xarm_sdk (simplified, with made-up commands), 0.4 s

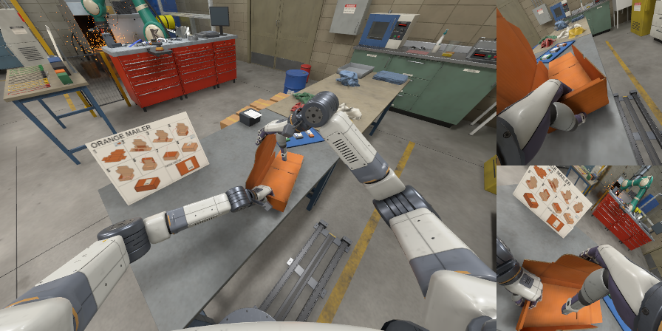R 589 -104 1083, 6 5 -100, 72 69 8, 96, tips 15 -12 123, 21 106 124, 4 106 125, -12 107 121, -28 103 103. L 525 -116 824, -3 -36 -93, -84 51 -17, 5, tips 15 -38 123, 21 -58 125, 4 -58 124, -12 -60 121, -28 -58 109. Base. Head -2 45. Camera 130 -3 1460, 71 -3 -70, -4 -100 0
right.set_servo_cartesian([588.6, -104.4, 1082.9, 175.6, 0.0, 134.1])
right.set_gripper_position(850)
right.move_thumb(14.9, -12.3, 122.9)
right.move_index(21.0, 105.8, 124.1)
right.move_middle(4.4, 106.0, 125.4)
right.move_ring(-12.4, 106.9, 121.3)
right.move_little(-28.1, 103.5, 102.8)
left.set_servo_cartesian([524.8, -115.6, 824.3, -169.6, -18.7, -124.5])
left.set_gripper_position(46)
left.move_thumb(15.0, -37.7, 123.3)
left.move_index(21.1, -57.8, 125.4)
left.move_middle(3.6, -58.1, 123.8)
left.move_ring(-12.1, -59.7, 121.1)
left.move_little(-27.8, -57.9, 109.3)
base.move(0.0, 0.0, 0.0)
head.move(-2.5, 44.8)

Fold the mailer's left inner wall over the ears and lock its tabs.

right.set_servo_cartesian([589.0, -104.7, 1082.4, 175.6, 0.0, 134.1])
right.move_thumb(15.0, -12.0, 123.5)
right.move_index(21.0, 106.0, 124.4)
right.move_middle(4.1, 105.8, 125.6)
right.move_ring(-12.7, 107.2, 121.6)
right.move_little(-27.8, 104.7, 101.8)
left.set_servo_cartesian([523.9, -115.1, 804.1, -169.6, -19.5, -124.0])
left.set_gripper_position(1)
left.move_thumb(15.1, -45.8, 120.8)
left.move_index(21.0, -50.8, 123.3)
left.move_middle(3.7, -56.9, 123.2)
left.move_ring(-12.0, -60.1, 120.8)
left.move_little(-27.7, -57.6, 109.3)
base.move(0.0, 0.1, 0.0)
